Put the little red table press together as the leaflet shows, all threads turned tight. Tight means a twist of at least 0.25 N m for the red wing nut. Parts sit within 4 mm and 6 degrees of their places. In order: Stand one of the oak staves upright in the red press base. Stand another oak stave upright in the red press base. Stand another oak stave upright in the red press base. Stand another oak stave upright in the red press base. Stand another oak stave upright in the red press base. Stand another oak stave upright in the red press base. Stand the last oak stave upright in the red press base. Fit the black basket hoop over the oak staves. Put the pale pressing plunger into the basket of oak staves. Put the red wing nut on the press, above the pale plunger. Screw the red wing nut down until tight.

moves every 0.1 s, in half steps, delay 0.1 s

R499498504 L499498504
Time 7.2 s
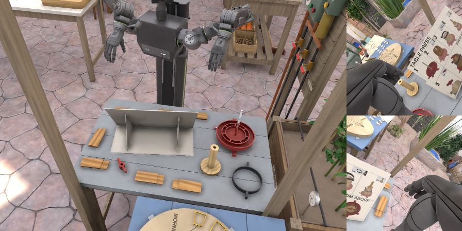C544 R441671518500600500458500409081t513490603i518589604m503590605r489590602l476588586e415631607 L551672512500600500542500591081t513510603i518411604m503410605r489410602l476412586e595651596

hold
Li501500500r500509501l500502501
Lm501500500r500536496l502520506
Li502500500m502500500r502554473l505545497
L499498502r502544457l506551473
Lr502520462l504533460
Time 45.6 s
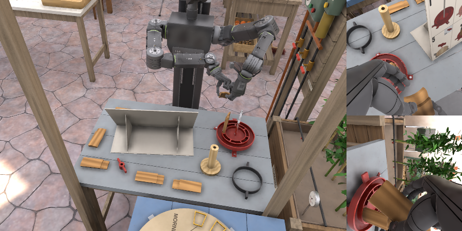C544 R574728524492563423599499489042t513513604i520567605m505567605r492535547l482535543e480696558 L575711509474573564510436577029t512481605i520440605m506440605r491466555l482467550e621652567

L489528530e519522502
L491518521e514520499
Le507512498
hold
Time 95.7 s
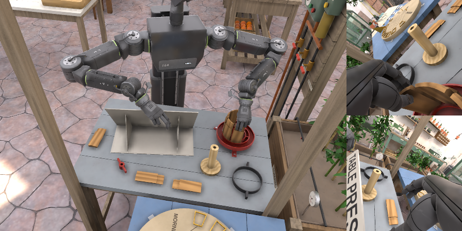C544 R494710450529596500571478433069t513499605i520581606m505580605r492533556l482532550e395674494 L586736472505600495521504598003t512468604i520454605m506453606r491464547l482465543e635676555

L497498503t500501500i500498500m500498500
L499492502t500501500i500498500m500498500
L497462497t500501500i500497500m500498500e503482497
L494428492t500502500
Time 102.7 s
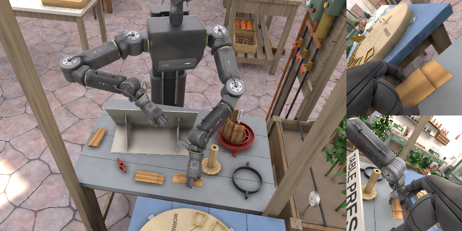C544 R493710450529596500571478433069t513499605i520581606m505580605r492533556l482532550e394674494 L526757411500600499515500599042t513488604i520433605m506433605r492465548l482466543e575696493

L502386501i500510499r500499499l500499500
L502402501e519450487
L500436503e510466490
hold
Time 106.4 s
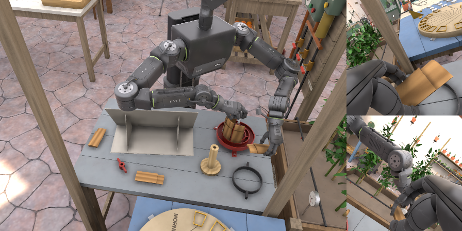C544 R574699452542590506590459485037t513515605i520565606m505563605r492533556l482532550e460675451 L606728433472596493482502598042t513488604i520433605m506433605r491464547l481465543e647689530

R561442536482462472500t500504499i500497499m500496499l500500499 L505448579492500545500e545504588
R556446535482466472500t500502500i500499500m500499500l500501500 L502448579492500545500e539504588
R540460527486476479500t500504499i500497499m500498499 L502448579491500546500e535500590
Rt499500500i500501500m500501500 L501450578491500546500
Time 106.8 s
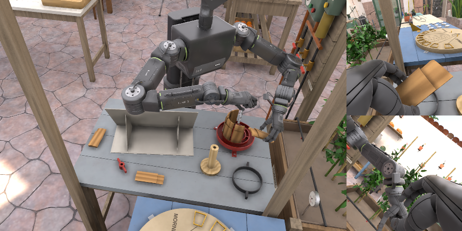C544 R585688458556583508582444512028t513519604i520559605m505559605r492533556l482533550e469675447 L606718447447583487481503598042t513488604i520433605m506433605r491464547l481465543e655690545

R505492507498496496500 L501450578491500546500
Rt500499500 L500452572490500544500
L501464552493500531500
R499500502 L500480528496500517500
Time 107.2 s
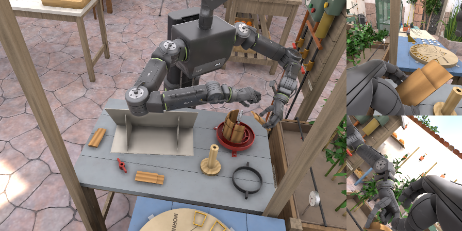C544 R588685460560580509578440519028t512519604i520560605m505560605r492533556l482533550e471676446 L605711458429569482479504598042t513488604i520433605m506433605r491464547l481465543e659690560

hold
hold
hold
Lt502480496m499511497
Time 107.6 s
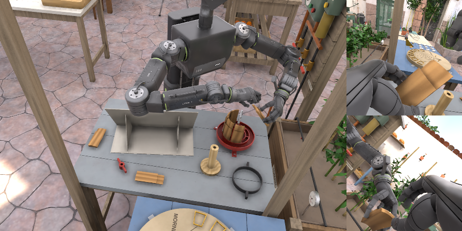C544 R588686460560580509578440518029t513519604i520560605m505560605r492533556l482533550e471676446 L605707463423560481479504598042t513488604i520433605m506433605r491464547l481465543e660690565

hold
hold
R497500503 L497500503500502500500
hold
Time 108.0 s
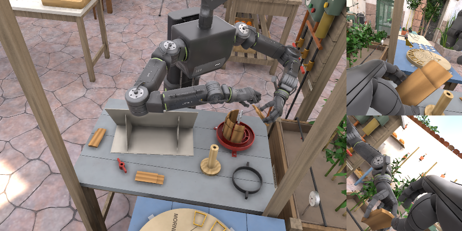C544 R588686460560580509578440518029t513519604i520560605m505560605r492533556l482533550e471676446 L605707463422560481479504598042t514488604i520433605m505433605r491464547l481465543e660690565

L497498503
hold
R499498504
hold
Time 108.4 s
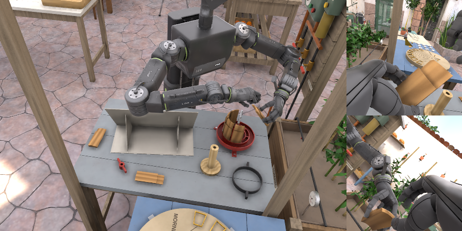C544 R588686460560580509578440518029t513519604i520560605m505560605r492533556l482533550e471676446 L605707463422560482480504598042t514488604i520433605m505433605r491464547l481465543e660691565

hold
R510514503503500500500
R522528505505500497500
R530538504507500498500
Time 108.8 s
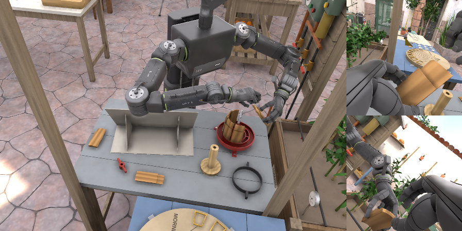C544 R589687460560580510578440518029t513519604i520560605m505560605r492533556l482533550e471676446 L605707463422560482480504598042t514488604i520433605m505433605r491464547l481465543e660690565

R532538505e529518493
R529536506e526514493
R525532507501500498500
R515522507
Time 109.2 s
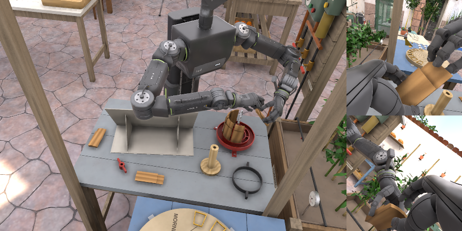C544 R594693461560579512577439516029t513519604i520560605m505560605r492533556l482533550e476679445 L605707463422560482480504598042t514488604i520433605m505433605r491464547l481465543e660690565

hold
hold
Rt500502500i500498500m500498500
Rt500504500i500495500m500496500
Rm500496500 Lt500481497i499510499m500510498
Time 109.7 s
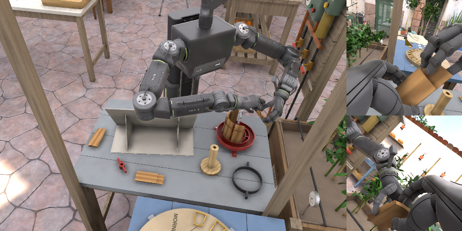C544 R595695461561578512577438516029t513519604i520560605m505560605r492533556l482533550e478681445 L605707463422560482480504598042t514488604i520433605m505433605r491464547l481465543e660690565

Rt500504500i500495500m500496500
Ri500495500m500496500
Rt500503500i500495500m500496500
Rt500503500i500495500m500496500
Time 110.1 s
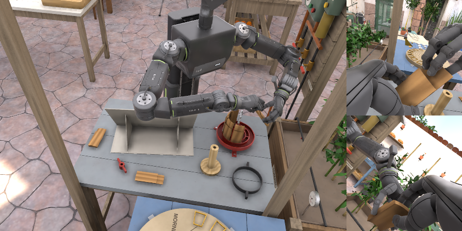C544 R595695461561578512577438516018t513523604i520554605m505554605r492533556l482533550e478681445 L605707463422560482480504598042t513488604i520433605m506433605r491464547l481465543e660690565

Rt500503500i500495500m500496500
Rt500503500i500495500m500496500
Rt500503500i500495500m500496500
Rt500504500i500494500m500496500
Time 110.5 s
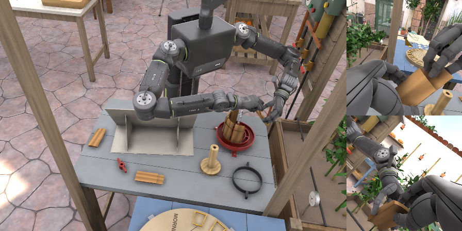C544 R595695461561578512577438516010t513527604i520548606m505550605r492533556l482533550e478681445 L605707463422560482480504598042t513488604i520433605m506433605r491464547l481465543e660691565

Ri500498500m500495500
Rt500499500i500500499m500495500
Rt500502500i499496499m500500499 Lt503480497
Rt500510497i499494498m500498498r500500499l500500499
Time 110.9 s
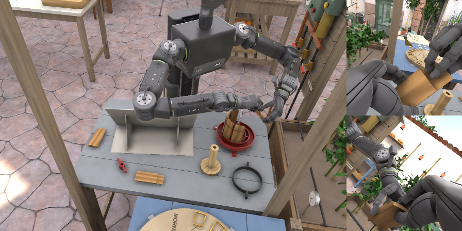C544 R595695461561578512577438516005t513527605i520545606m505546606r492533556l482533550e478681445 L605707463422560482480504598042t512488604i520433605m506433605r491464547l481465543e660691565

Rt501518494i498492497m500496497r500500497l500500498
Rt502521492i497490496m500493496
Rt502519493i497489496l501500498
Rr500500498l501500498
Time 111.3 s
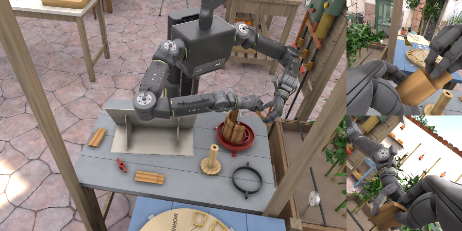C544 R595695461561578512577438516003t513529604i520544606m506545604r492533553l482533548e478681445 L605707463422560481480504598042t513488605i520433605m506433605r491464547l481465543e660691565

Ri498488495r500500498
Rr500500498l500500498
hold
Ri496490496r500500498l500500498
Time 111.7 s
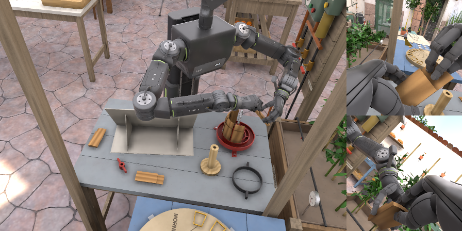C544 R595695461561578512577438516003t513528604i522543606m506544604r492533551l482533546e478681445 L605707463422560481480504598042t513488605i520433605m506433605r491464547l481465543e660691565

Lt501490499i499505500m499505499
Lt499500500i500501500m500501500
Rt502519493i495489496r500501498l500501498 L500498503t500501500i500499500m500499500
Lt500501500i500498500m500498500
L509490505t500501500i500498500m500498500
L529476508t500502500i500497500m500497500
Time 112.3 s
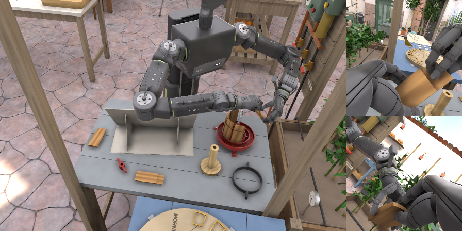C544 R595695461561578512577438516003t513529604i521544606m506544604r492534548l482534544e478681445 L605707463422560481480504598046t513490605i520432606m506432605r491464547l481465543e660690565

L547460512t500508500i500492500m500491500r500502502l500501502
Rt504519493i498490496m498493497r500501500l500501500 L558452514t500513499i500487499m500487499r500501502l500501503
R503506513498496506500 L565460522501498493500t500509500i500491500m500491500r500502505l501502504
R509520530493486515500 L570480531501494480500i500497500m500497500r500500504l500501502
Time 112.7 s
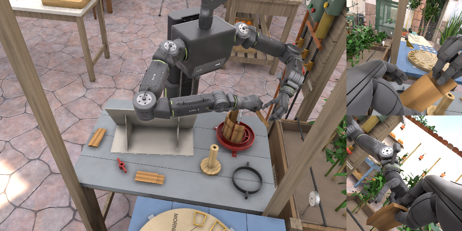C544 R595695461561578512577438516003t512529604i519543606m506545604r492534548l482534543e478681445 L610703464422560481480504598057t513495605i520425606m506425605r491465548l481465544e661688568

R515532548488476524500 L574502542501490467500r500500502l501502503
R517540558487470528500t505519493i498492497m500492496r499501499 L576514546502488460500t500499500r500500502
R519542562486468530500 L576516546501486457500
R518542561486468530500 L576516546501486457500r500500502l500500501
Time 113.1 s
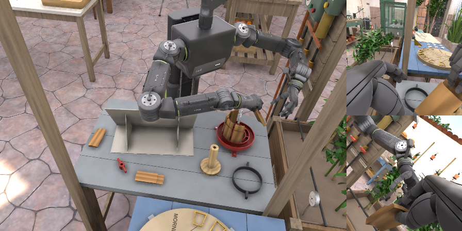C544 R597700467551585514581448527003t512528604i520542606m504545605r492535547l482535543e484681444 L624701470433571479476507597070t513502605i520420606m506420605r491466553l482468548e663683576

R518542561486468530500 L576516546501488457500r500500502
R518542561486468530500 L576518546501488457500l500499501
R518542561486470530500 L576518546501488457500
R516542562486470530500 L574518545501486457500
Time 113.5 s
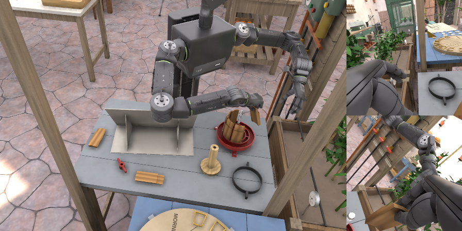C544 R600708478532594514581465546003t512528605i521542606m504545605r491536547l482535543e496680442 L638705478454585475471512595069t513501605i520420606m506420605r491466555l482468549e662678585

R516542562486470530500e591484505 L574518545501486457500
R516542562485468531500 L574520545501486457500
R518542561486468530500 L561516536502490463500
R518542561488468531500t506520493r500501500 L537510525
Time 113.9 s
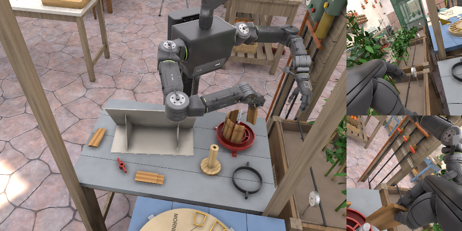C544 R602716488513599510576483563003t512528604i521542606m504545605r491536547l482535543e510678443 L652708485478594473467519592069t513501605i520420606m506420605r491466555l482467550e661674594

R518544561486468530500
R516544562486468530500 L500498503
R516544562486470530500
R516544562486470530500
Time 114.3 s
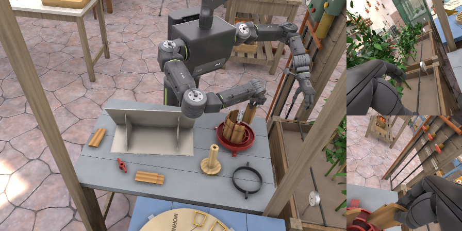C544 R605722496496600504566500575003t513528605i521543606m504545605r491536547l482535543e527677447 L657710488488596473467522592069t513501605i520420606m506420605r491466555l482467550e660672597

R514536553488474524500
R506522533
hold
hold
